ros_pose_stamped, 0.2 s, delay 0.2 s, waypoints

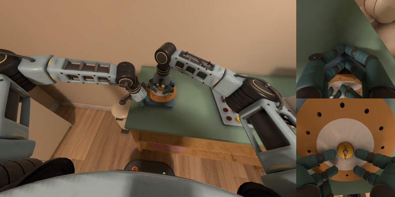R 500 -20 39, 0 0 -100, -16 -99 0, 28, tips 19 -22 109, 19 22 109, -19 22 109, -19 -22 109. L 433 66 25, 20 -21 -96, 72 69 0, 0, tips 18 5 130, 19 -8 130, -19 -7 129, -19 6 129. Base. Camera 127 8 459, 60 6 -80, 11 -99 0
right_pose: {position: {x: 0.4998, y: -0.0205, z: 0.0388}, orientation: {x: 0.997, y: -0.081, z: 0.001, w: 0.000}}
right_gripper: {position: 0.0281}
right_thumb: {thumb_x: 0.0186, thumb_y: -0.0223, thumb_z: 0.1089}
right_index: {index_x: 0.0186, index_y: 0.0220, index_z: 0.1092}
right_middle: {middle_x: -0.0186, middle_y: 0.0219, middle_z: 0.1089}
right_ring: {ring_x: -0.0186, ring_y: -0.0220, ring_z: 0.1088}
left_pose: {position: {x: 0.4333, y: 0.0665, z: 0.0246}, orientation: {x: 0.389, y: 0.909, z: -0.058, w: 0.135}}
left_gripper: {position: 0.0000}
left_thumb: {thumb_x: 0.0185, thumb_y: 0.0048, thumb_z: 0.1301}
left_index: {index_x: 0.0186, index_y: -0.0084, index_z: 0.1301}
left_middle: {middle_x: -0.0186, middle_y: -0.0074, middle_z: 0.1294}
left_ring: {ring_x: -0.0186, ring_y: 0.0056, ring_z: 0.1294}
base: {forward: 0.0000, left: 0.0000, turn_left: 0.000}

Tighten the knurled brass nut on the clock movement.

right_pose: {position: {x: 0.5015, y: -0.0300, z: 0.0389}, orientation: {x: 0.983, y: 0.185, z: 0.000, w: 0.000}}
right_gripper: {position: 0.0290}
right_thumb: {thumb_x: 0.0185, thumb_y: -0.0225, thumb_z: 0.1091}
right_index: {index_x: 0.0186, index_y: 0.0223, index_z: 0.1094}
right_middle: {middle_x: -0.0186, middle_y: 0.0222, middle_z: 0.1087}
right_ring: {ring_x: -0.0186, ring_y: -0.0224, ring_z: 0.1087}
left_pose: {position: {x: 0.4327, y: 0.0670, z: 0.0205}, orientation: {x: 0.389, y: 0.910, z: -0.057, w: 0.131}}
left_thumb: {thumb_x: 0.0185, thumb_y: 0.0024, thumb_z: 0.1292}
left_index: {index_x: 0.0186, index_y: -0.0050, index_z: 0.1296}
left_middle: {middle_x: -0.0186, middle_y: -0.0055, middle_z: 0.1291}
left_ring: {ring_x: -0.0186, ring_y: 0.0034, ring_z: 0.1291}
base: {forward: 0.0002, left: 0.0002, turn_left: -0.001}
